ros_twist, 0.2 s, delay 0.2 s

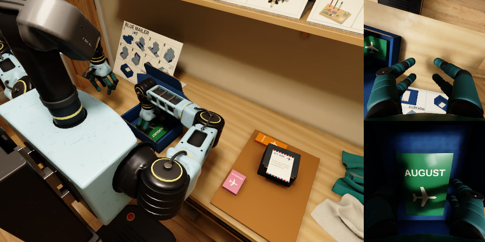R 381 112 19, 0 -1 -100, -100 5 0, 101, tips 18 -58 131, 19 58 131, -19 58 131, -19 -58 132. L 347 332 160, 0 0 -100, -23 97 0, 34, tips 19 25 131, 19 -25 131, -19 -25 131, -19 25 131. Base. Camera -69 -379 743, 56 40 -72, 59 -80 2

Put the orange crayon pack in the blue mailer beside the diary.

right_twist: {linear: {x: -0.005, y: 0.001, z: 0.017}, angular: {x: 0.00, y: 0.00, z: 0.00}}
right_gripper: {position: 0.100}
right_thumb: {thumb_x: 0.000, thumb_y: 0.000, thumb_z: 0.000}
right_index: {index_x: 0.000, index_y: 0.000, index_z: 0.000}
right_middle: {middle_x: 0.000, middle_y: 0.000, middle_z: 0.000}
right_ring: {ring_x: 0.000, ring_y: 0.000, ring_z: 0.000}
left_twist: {linear: {x: 0.000, y: 0.000, z: 0.000}, angular: {x: 0.00, y: 0.00, z: 0.00}}
left_gripper: {position: 0.035}
left_thumb: {thumb_x: 0.000, thumb_y: 0.000, thumb_z: 0.000}
left_index: {index_x: 0.000, index_y: 0.000, index_z: 0.000}
left_middle: {middle_x: 0.000, middle_y: 0.000, middle_z: 0.000}
left_ring: {ring_x: 0.000, ring_y: 0.000, ring_z: 0.000}
cmd_vel: {linear: {x: 0.000, y: 0.000}, angular: {z: 0.00}}
